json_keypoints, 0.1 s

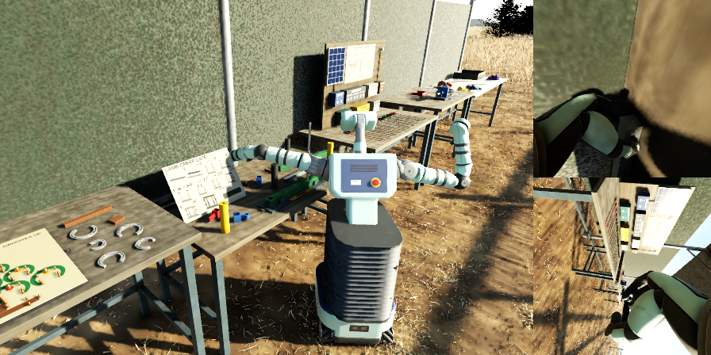R 368 -583 312, 37 -69 -62, 93 31 21, 15, tips 14 21 90, 14 59 92, 5 36 62. L 379 891 17, -49 37 -79, -61 -79 0, 33, tips 13 -17 104, 20 -62 105, 5 -62 105. Base. Camera -1490 381 883, 91 6 -41, 6 -100 -2
{"right": {"points": [323.4, -500.4, 386.8, 351.9, -588.6, 308.7, 383.9, -577.8, 315.8], "thumb": [14.3, 20.6, 90.1], "index": [14.3, 59.2, 91.9], "middle": [5.2, 36.3, 62.4]}, "left": {"points": [438.0, 845.8, 111.6, 362.8, 869.6, 17.3, 394.8, 911.5, 17.1], "thumb": [13.0, -16.7, 104.4], "index": [19.6, -61.8, 105.1], "middle": [5.4, -62.3, 104.8]}, "base": [0.0, 0.0, 0.000]}

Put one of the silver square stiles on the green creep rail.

{"right": {"points": [323.6, -500.4, 386.8, 351.8, -588.6, 308.6, 384.4, -577.6, 315.8], "thumb": [14.3, 20.4, 90.1], "middle": [5.2, 36.3, 61.7]}, "left": {"points": [437.9, 845.8, 111.6, 365.0, 872.5, 17.4, 392.5, 908.6, 17.2], "thumb": [13.0, -20.7, 104.5], "index": [19.6, -58.5, 105.2], "middle": [5.4, -58.2, 104.8]}, "base": [0.1, -0.1, 0.000]}
